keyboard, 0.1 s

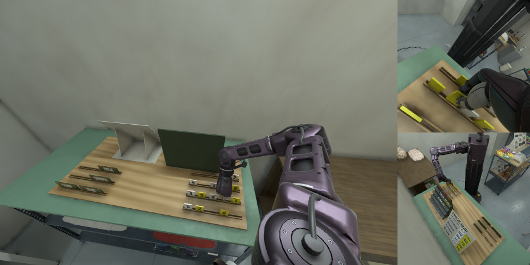R 121 601 295, 2 99 10, -16 10 -98, 0, tips 13 32 105, 20 43 106, 5 45 105, -8 34 51, -17 33 46. Base. Camera 683, 0 63 78, 100 0 0

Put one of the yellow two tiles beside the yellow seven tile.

> r7 ring 0 0 -1 little 0 1 -2
